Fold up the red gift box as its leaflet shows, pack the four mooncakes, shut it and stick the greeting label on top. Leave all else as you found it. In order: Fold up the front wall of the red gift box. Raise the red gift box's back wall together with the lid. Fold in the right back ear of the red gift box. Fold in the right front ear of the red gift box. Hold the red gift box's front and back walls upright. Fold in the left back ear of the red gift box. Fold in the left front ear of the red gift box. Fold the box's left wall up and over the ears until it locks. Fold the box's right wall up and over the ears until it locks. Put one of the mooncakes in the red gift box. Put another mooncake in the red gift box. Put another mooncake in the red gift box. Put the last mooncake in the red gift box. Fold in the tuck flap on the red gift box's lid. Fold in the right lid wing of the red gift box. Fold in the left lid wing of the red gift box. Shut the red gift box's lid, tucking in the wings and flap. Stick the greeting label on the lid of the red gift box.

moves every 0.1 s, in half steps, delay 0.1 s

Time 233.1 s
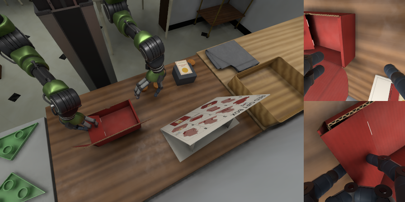C562 R425665300533594488594468508004t500482644i512526649m488478598e362596367 L495643337466586463584546529093t500555646i512446647m488446647e457594427

Rt500503500i500492497
Rt500502502i500483497
Rt500501503
Rt500501503
hold
Rt500502499
Rt500502496
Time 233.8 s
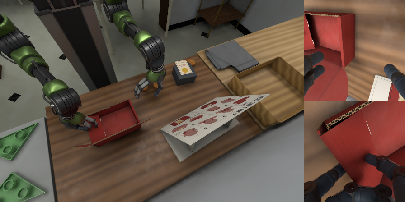C562 R425665300533594488594468508004t500480648i512525650m488478598e362596367 L495643337466586463584546529093t500555646i512446647m488446647e457593427

hold
hold
hold
hold
Rt500508500i500493497
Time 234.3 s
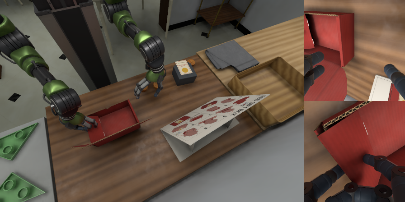C562 R425665300533594488594468508004t500479645i512521650m488478598e362596367 L495643337466586463584546529093t500555646i512446647m488446647e457594427

Rt500515499i500481493
hold
Rt500511499i500484495
Ri499489497
Ri499489497
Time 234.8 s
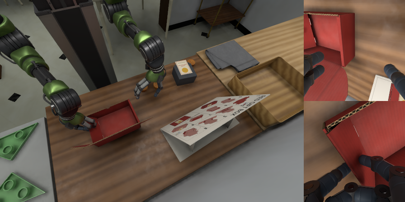C562 R425666300532594488595469508000t500487646i512514647m488478598e362596367 L495643337466586463584546529093t500555646i512446647m488446647e457594427

Ri498489496
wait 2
R498510501500498500500
R498518501
R498524501498496504500
R498526501497498506500
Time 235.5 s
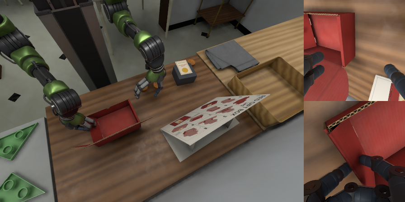C562 R425666300532594488595469509000t500489646i512515648m488478598e362596367 L495643337466586463584546529093t500555646i512446647m488446647e457593427

R500526500494498513500
R501524502492500518500
R499524503490500524500
R499522503490500527500
R499520503488500527500
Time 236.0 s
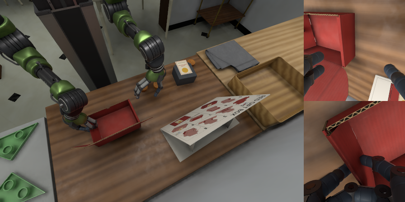C562 R425668300523596484597478511000t500489646i512516647m488478597e363596366 L495643337466586463584546529093t500555646i512446647m488446647e457593427

R499520503488500527500
R498524504487500526500m500500502
R498530504489500525500m500501505
R498534504491500521500m500502508
R496538505495500516500i500492497m500504510
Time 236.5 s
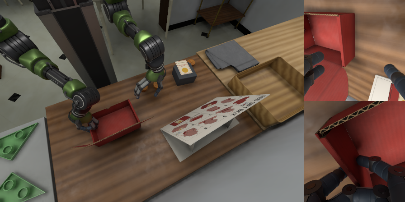C562 R425669300508597475599495512000t500490646i512510646m488477594e368596362 L495643337466586462584546529093t500555646i512446647m488446647e457593427

R495536503i500491496m500505512
R493532504501498506500i500489496m500507514
R493524504
R493514504
R493504504503500501500m500503507
